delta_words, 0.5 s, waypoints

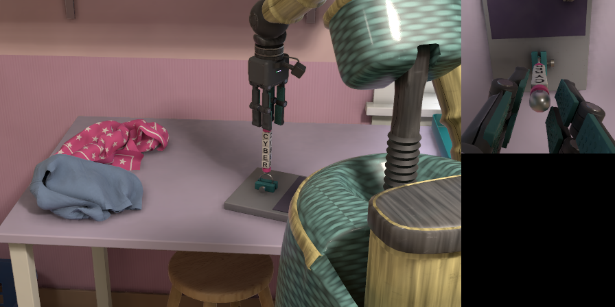R 81 668 1611, 0 100 1, -68 0 -73, 30. Camera 870, 0 43 90, 100 1 0

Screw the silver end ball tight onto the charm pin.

R right 0 ccw 24
